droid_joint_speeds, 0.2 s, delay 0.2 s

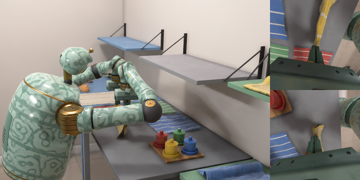R joints 118 26 -66 117 -129 143 135, 453 -84 906, -2 1 -100, -99 11 2, 2. L joints 124 30 -73 115 157 -133 41, 472 96 906, 0 -1 -100, -99 11 0, 2. Torso joints 92. Base. Camera -68 -1406 1408, 38 89 -26, 92 -39 1

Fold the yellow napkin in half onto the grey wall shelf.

[0.12, 0.02, -0.04, -0.05, 0.12, -0.04, 0.00, 1.00, 0.08, 0.00, 0.00, -0.05, 0.09, -0.03, -0.01, 1.00, 0.002, 0.000, 0.000, 0.00]
